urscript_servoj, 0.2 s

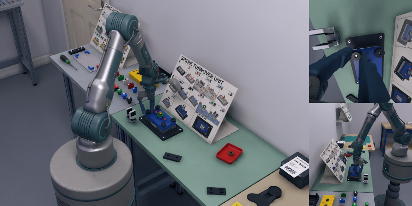R joints -16 37 115 -1 28 143, 501 133 925, 0 -1 -100, 80 -60 0, 23. Torso joints 260. Base. Camera -745 -1081 2218, 59 56 -58, 68 -74 -2
servoj([-0.2778, 0.6422, 2.0107, -0.0129, 0.4849, 2.5007])
rq_move(190)
set_torso([0.260])
set_base([0.000, 0.000, 0.0000])

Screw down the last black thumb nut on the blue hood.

servoj([-0.2724, 0.6439, 2.0041, 0.0032, 0.4952, 2.4638])
rq_move(161)
set_base([0.000, 0.000, -0.0001])
